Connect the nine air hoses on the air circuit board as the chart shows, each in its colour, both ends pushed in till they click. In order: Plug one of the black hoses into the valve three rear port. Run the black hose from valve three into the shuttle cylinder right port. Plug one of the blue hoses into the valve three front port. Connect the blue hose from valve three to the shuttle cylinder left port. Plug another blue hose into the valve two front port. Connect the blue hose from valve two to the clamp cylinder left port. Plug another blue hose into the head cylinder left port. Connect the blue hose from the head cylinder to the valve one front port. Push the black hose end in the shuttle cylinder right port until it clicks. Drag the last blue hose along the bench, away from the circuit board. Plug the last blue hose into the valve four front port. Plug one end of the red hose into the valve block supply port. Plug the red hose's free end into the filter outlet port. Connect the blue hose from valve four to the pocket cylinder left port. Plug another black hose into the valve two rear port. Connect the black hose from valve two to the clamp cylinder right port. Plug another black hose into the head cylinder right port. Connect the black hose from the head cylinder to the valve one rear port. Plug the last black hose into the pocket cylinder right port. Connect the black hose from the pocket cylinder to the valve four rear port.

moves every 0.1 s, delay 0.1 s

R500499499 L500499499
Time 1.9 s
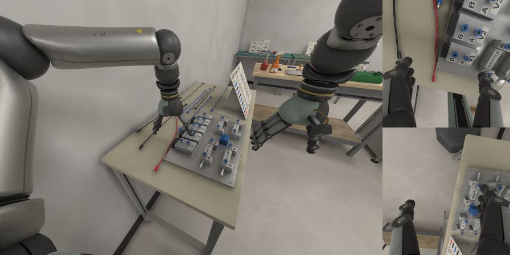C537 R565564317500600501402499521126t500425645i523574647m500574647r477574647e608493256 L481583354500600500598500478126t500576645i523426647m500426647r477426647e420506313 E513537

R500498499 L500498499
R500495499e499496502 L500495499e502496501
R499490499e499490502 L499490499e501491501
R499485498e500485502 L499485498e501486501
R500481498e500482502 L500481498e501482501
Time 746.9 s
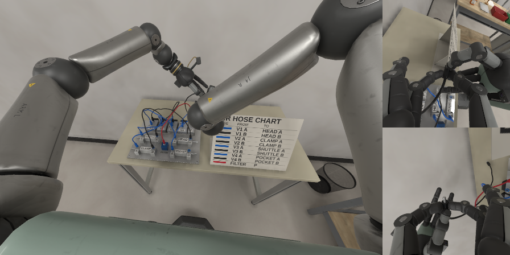C549 R516588375502525597473593476010t500484629i523578645m500511631r477578645e555507304 L515587375572566481497475403007t500513645i523421645m500488646r477413641e420540323 E506549

Rt500489500i500517491m500511500r500517491
Rt500493500i500514492r500514492
Rt500498500i500513491r500513491
Ri500509493r500510492
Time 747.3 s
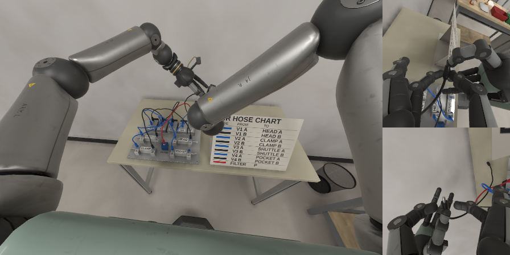C549 R516588375502525597473593476029t500475629i523593637m500522631r477593637e555507304 L515587375572566481497475403007t500513645i523421645m500488646r477413641e420540323 E506549

Rt500501500i500508494
hold
Ri500502498r500502498
Ri500502498
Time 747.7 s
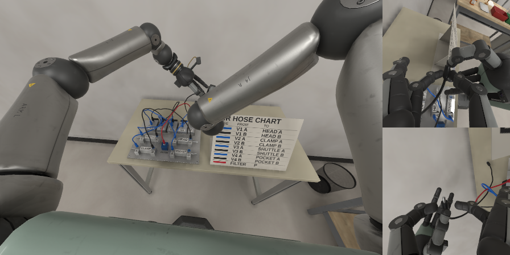C549 R516588375502525597473593476030t500476629i523601631m500523631r477601630e555507304 L515587375572566481497475403007t500513645i523421645m500488646r477413641e420540323 E506549

Rr500501499
Ri500503497
R504500497
R508501496
R515502495
R525503494
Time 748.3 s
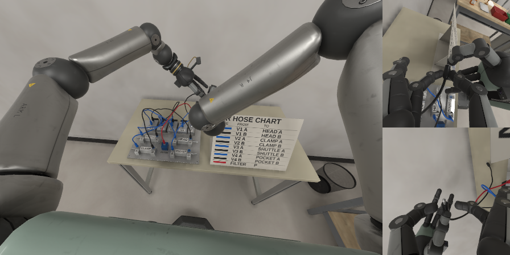C549 R517589375502525597473593476030t500476629i523600631m500523631r477602629e556507304 L515587375572566481497475403007t500513645i523421645m500488646r477413641e420540323 E506549

R536499492e529492495
R544493491e549489489
R546486490498501501500e573494483
R543481490496504504500e583502477
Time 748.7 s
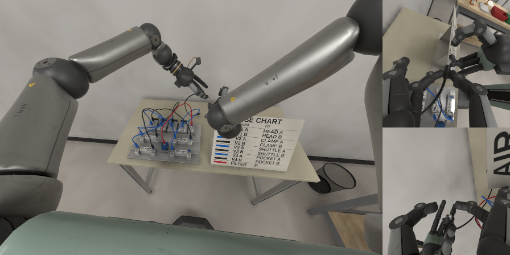C549 R532588373502525597473593476030t500476629i523600631m500523631r477602629e570504302 L515587375572566481497475403007t500513645i523421645m500488646r477413641e420540323 E506549

R533477491493507507500e564501475
R519477492489511510500e532493479
R507476492486513513500e511484481
R500477492484514515500e502479481
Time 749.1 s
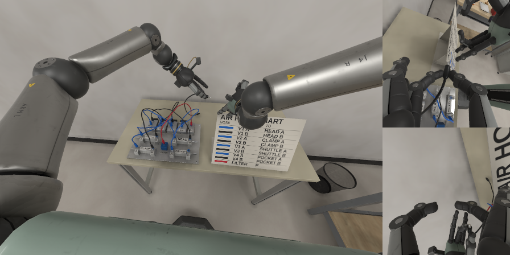C549 R546580370509536593461587470030t500476629i523600631m500523631r477602629e594503293 L514587375572567481497475403007t500513645i523421645m500488646r477413641e418540323 E506549

R499478492483514516500e504483482 L497499498501501501500
R500479492482513517500 L499500497502502501500
R502479492482510519500 L501499495504506503500
R503478492482508520500 L501499493507512506500
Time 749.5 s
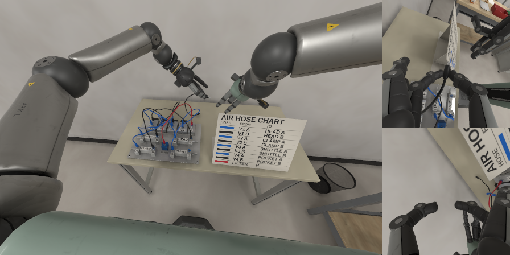C549 R548571367514561578436566460030t500476629i523600631m500523631r477602629e599495284 L514587375571567481496476403007t500513645i523421645m500488646r477413641e420540323 E506549

R503478491482507521500 L501498490511517508500
R502478491483506522500 L499498487513521510500
R502479491485503522500 L498498487514522511500
R502479491486501523500 L498498486514523511500e531469494
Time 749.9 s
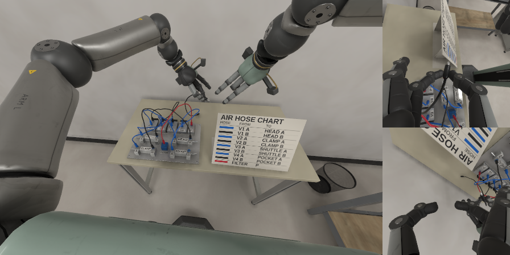C549 R548562363499581558416531455030t500476629i523600631m500523631r477602629e608497278 L513587371558578476475489404007t500513645i523421645m500488646r477413641e428530323 E506549

R502478491487500524500 L498500485514523511500e529469492
R502478491489498525500 L498501483513523512500
R502479491491497526500 L498502482513523513500
R502478491493495527500 L498502481513523513500
